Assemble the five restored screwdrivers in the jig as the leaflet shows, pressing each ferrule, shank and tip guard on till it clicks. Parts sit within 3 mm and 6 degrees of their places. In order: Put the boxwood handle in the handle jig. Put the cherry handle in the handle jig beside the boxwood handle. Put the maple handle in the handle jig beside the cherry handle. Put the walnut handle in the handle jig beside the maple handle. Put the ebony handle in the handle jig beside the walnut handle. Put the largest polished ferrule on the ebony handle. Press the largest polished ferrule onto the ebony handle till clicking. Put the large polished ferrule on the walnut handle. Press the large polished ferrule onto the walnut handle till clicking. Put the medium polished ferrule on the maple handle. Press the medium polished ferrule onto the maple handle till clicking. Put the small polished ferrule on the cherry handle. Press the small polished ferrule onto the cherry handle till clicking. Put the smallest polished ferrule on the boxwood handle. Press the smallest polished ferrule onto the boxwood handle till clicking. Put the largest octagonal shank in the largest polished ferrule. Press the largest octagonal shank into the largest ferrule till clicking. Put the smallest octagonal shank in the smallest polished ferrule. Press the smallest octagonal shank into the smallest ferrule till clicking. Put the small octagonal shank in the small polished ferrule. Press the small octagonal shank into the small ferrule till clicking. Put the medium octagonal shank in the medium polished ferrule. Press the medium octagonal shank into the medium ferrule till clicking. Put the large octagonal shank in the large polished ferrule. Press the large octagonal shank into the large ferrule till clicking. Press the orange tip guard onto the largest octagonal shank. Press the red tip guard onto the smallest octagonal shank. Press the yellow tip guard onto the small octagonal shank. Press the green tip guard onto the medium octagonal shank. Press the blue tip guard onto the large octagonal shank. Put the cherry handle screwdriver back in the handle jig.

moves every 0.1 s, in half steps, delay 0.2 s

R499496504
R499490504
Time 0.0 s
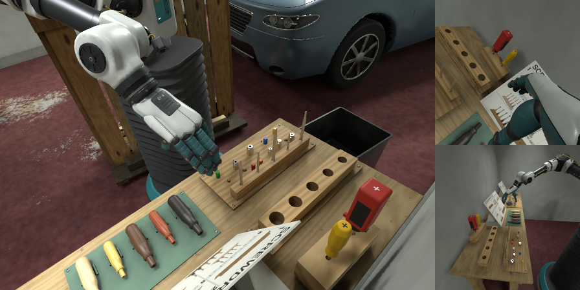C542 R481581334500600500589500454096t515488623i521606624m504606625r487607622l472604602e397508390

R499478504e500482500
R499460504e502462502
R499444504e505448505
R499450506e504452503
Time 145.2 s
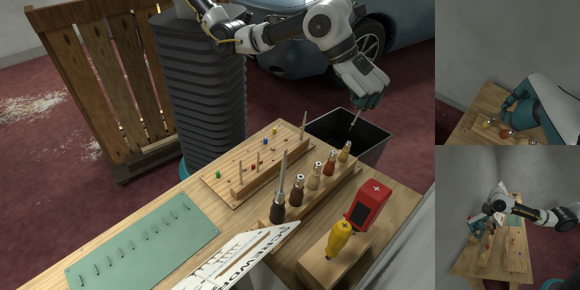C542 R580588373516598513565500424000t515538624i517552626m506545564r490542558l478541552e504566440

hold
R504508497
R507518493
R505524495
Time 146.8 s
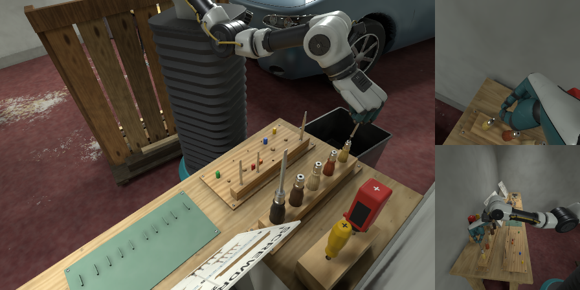C542 R581597371516598514564500423000t515538624i517552626m506545564r490542557l478541552e504567441

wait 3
R495504507
R493514509
R493520509
R495516507
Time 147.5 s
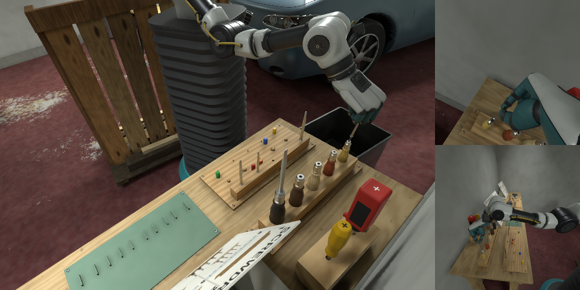C542 R581598372516598514564500423000t515538624i517552626m506545564r490542558l478541552e504567441

R495510507
hold
hold
hold
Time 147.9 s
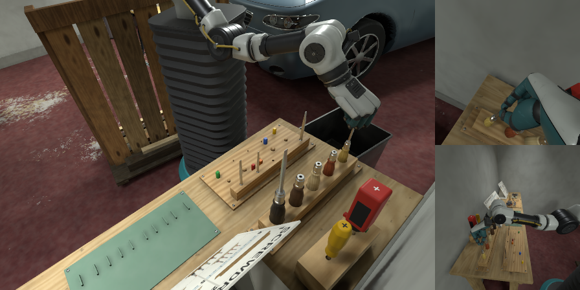C542 R580602372516598514564500423000t515538624i517552626m506545564r490542558l478541552e502570442

Rt501503499i500497499
Rt501500500i500499500
Rt500498500i500502500
Rt500496500i500504500
Rt500491500i499512499m500499503r500500502l500500502
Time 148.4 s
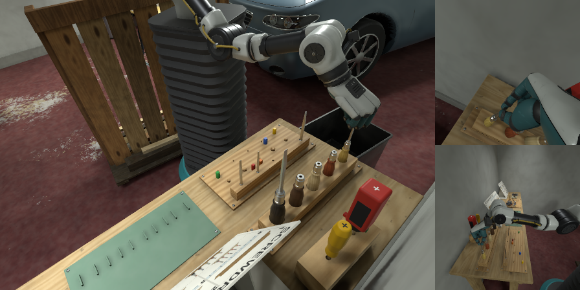C542 R580602372516598514564500423000t516537624i517552626m506545564r490542558l478541552e502570442

Rm500499505r500500503
Rt500497500i499507500m500501504r500498506l501498505
Rm500501504
Rm500500502l500500503
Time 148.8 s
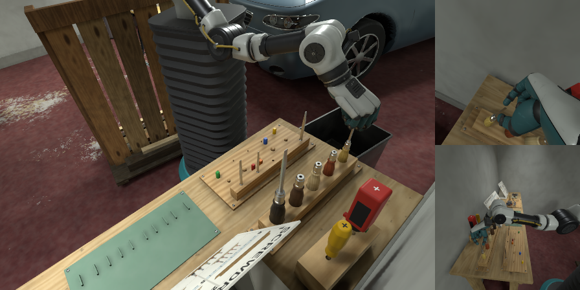C542 R580602372516598514564500423009t515529624i516563625m506544568r490542560l478541554e502570442

Rm500500502r500500502l500500502
R501498510m500500502r500500502l500500502
R503502520m500500502
R504504528m500500502
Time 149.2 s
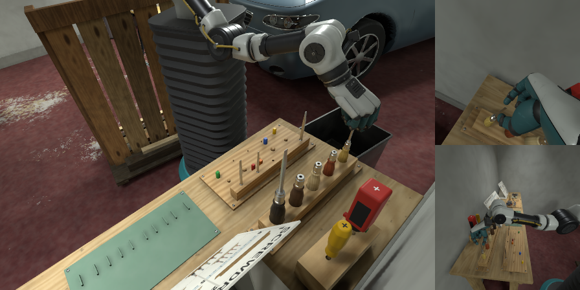C542 R580602372516598513564500423009t515530624i516564625m506545571r490540565l478539558e502570442

R504506530
R503506526m500499501
R500510514m500499501
R499514506
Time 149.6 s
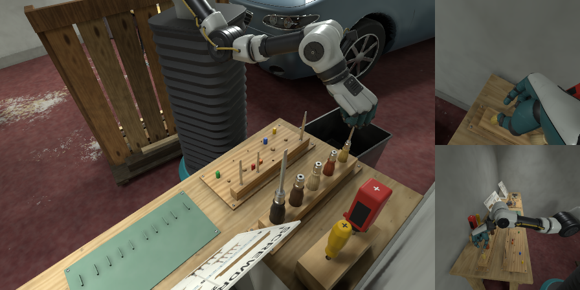C542 R581603377516598513564500423009t515530624i516564625m506544573r490540566l478539559e502572445

R498514502m500500501
R498520502
R498522502m500500503
R499524504
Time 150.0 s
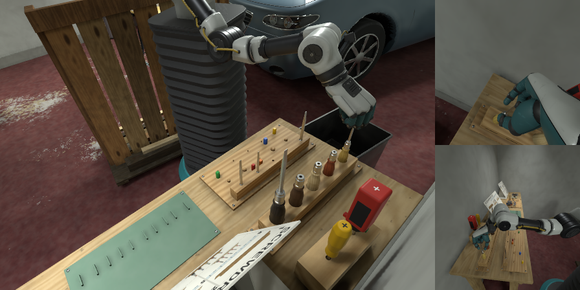C542 R581605378517598513564499423008t515530624i516563625m506543572r490540566l478539559e502574446

R497524506
hold
Rm499501505
Rm499501506
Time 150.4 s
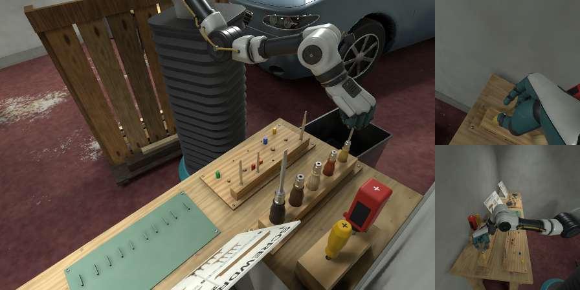C542 R581605378517598511564498423008t515530624i516563625m507543571r490540566l478539559e502573446

R499516504t499494500i499507500
R500484498m500501507
R499450490t500495500m500501507
R486438474502498500500m500501503
R463450467500496500500m500500499
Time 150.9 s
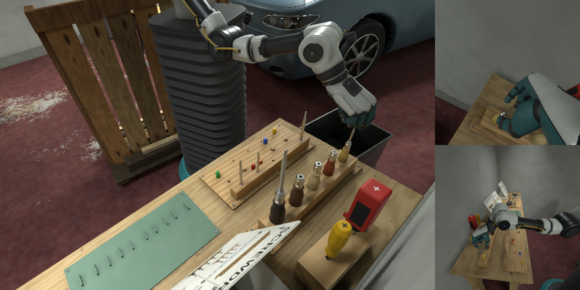C542 R581603377516598513564500423017t515525624i515569625m506544577r490540566l478539559e502573446

R428476471
R403496481m500500498
R389510486502502500500m500500498
R392516488m500500498
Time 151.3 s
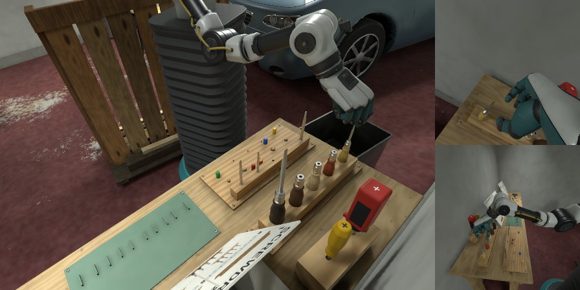C542 R571596371515598513565500424018t515524624i515570625m506544577r490540566l478539559e498571439

R391522486
R393524486500500500500
R393524488
R393526488
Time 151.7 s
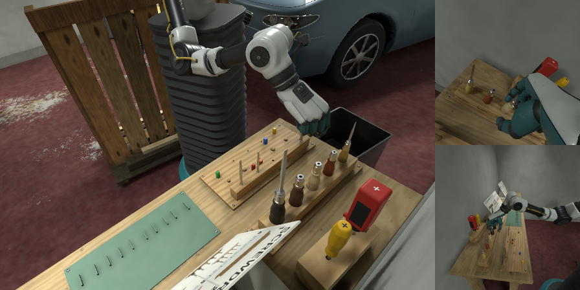C542 R548600367516598514565500424018t515524624i515570625m506544575r490540566l478539559e473578434

R393528488500502500500
R400528489
R418526491
R440520492
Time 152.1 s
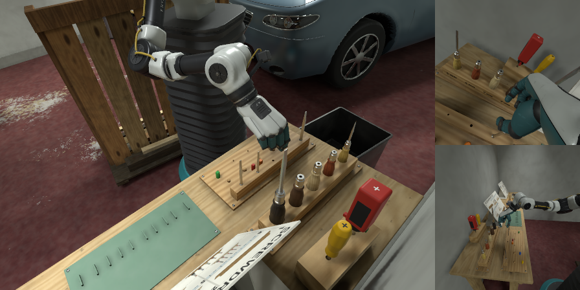C542 R525607364516598513564500423018t515524624i515570625m506544575r490540566l478539559e444573429

R469512496
hold
R500498502
hold
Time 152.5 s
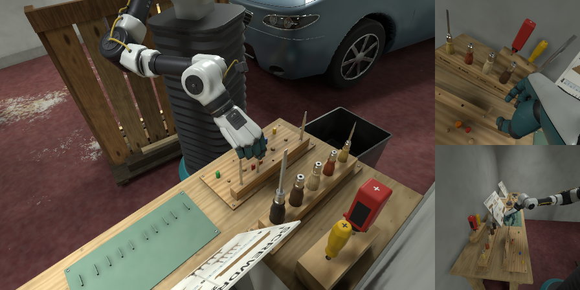C542 R515611363516598513564500423018t515524624i515570625m506544575r490540566l478539559e428563426

hold
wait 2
R502498502
hold
hold
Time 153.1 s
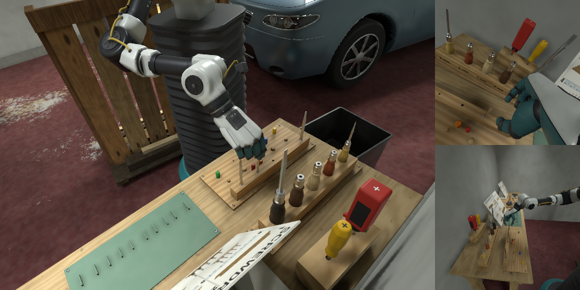C542 R515611363516598513564500423018t515524624i515570625m506544575r490540566l478539559e428563426

hold
R511506511t500504500i500495500
R523516519
R523526519i500495500
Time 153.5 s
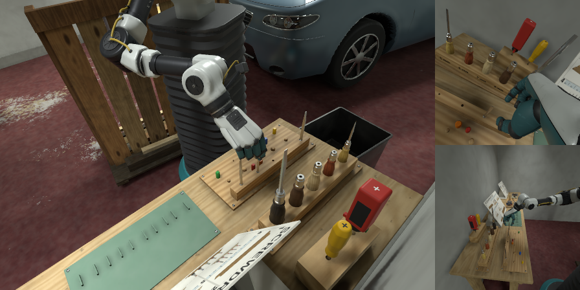C542 R515611363516598513564500423018t515524624i515570625m506544575r490540566l478539559e428563426

R516528512t500503500i501494500
R507520507t500503500
R503508504t500503500i501494500
Rt500503500i500495500
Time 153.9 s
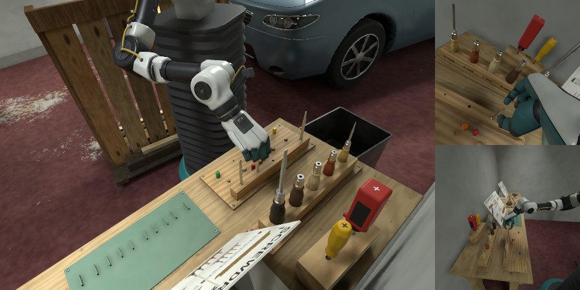C542 R519617366516598513564500423010t515528624i516563626m506544574r490540566l478539559e433571430

Rt500503500i500494500
Rt499503500i500494500
Rt500504501i501494500
Rt500504500i501495499
